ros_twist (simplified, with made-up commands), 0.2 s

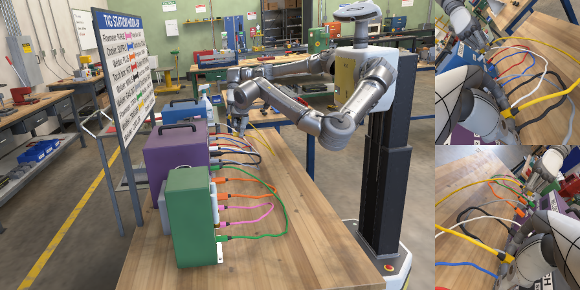R 661 -66 206, 18 0 -98, 8 100 2, 4, tips 17 36 122, 19 65 122, 7 48 68, -11 46 60. L 661 204 207, 17 0 -98, -4 100 -1, 4, tips 17 -37 122, 20 -64 122, 7 -48 68, -11 -47 60. Base. Camera 773 1438 650, -1 -93 -36, -99 5 -9

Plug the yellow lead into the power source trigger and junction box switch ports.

right_twist: {linear: {x: -0.011, y: -0.001, z: 0.007}, angular: {x: 0.00, y: 0.00, z: 0.00}}
right_gripper: {position: 0.000}
right_thumb: {thumb_x: 0.000, thumb_y: 0.000, thumb_z: 0.000}
right_index: {index_x: 0.000, index_y: 0.000, index_z: 0.000}
right_middle: {middle_x: 0.000, middle_y: 0.000, middle_z: 0.000}
right_ring: {ring_x: 0.000, ring_y: 0.000, ring_z: 0.000}
left_twist: {linear: {x: -0.013, y: -0.002, z: 0.006}, angular: {x: 0.00, y: 0.00, z: 0.00}}
left_gripper: {position: 0.000}
left_thumb: {thumb_x: 0.010, thumb_y: -0.006, thumb_z: -0.001}
left_index: {index_x: -0.002, index_y: -0.004, index_z: 0.006}
left_middle: {middle_x: 0.000, middle_y: 0.000, middle_z: 0.000}
left_ring: {ring_x: 0.000, ring_y: 0.000, ring_z: 0.000}
cmd_vel: {linear: {x: 0.004, y: -0.001}, angular: {z: 0.00}}
